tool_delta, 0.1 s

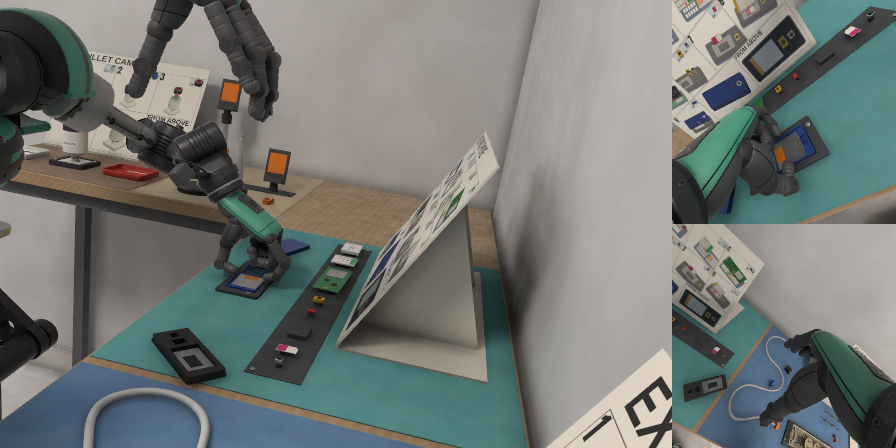R -116 51 545, 0 100 0, 99 0 -13, 96, tips 15 -12 123, 21 106 124, 4 106 125, -13 107 122, -28 104 102. L -86 354 871, 0 100 0, -98 0 20, 25, tips 16 -19 106, 16 -75 107, 6 -43 73, -10 -41 63, -22 -39 57. Base. Camera 359, 4 27 96, 99 -14 0

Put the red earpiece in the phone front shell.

R500500500 L500500500500500500499t500500500i500500500m500500500r500500502l500500502 B500500500
